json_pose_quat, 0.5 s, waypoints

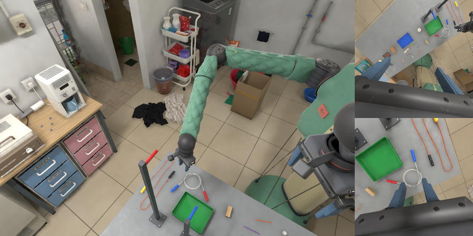R 829 -2 220, 7 5 -100, 55 -83 0, 39. L 608 390 790, 0 0 -100, 0 -100 0, 110. Camera 911 551 1238, -6 -67 -74, -99 12 -2
{"right": {"position": [0.829, -0.002, 0.220], "rotation": [0.013, -0.956, -0.289, -0.040], "gripper": 0.039}, "left": {"position": [0.608, 0.390, 0.790], "rotation": [0.000, 1.000, 0.000, -0.001], "gripper": 0.110}}

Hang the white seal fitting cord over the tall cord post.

{"right": {"position": [0.878, 0.020, 0.114], "rotation": [0.016, -0.949, -0.310, -0.047]}, "left": {"position": [0.607, 0.390, 0.790], "rotation": [0.000, 1.000, 0.000, 0.000]}}
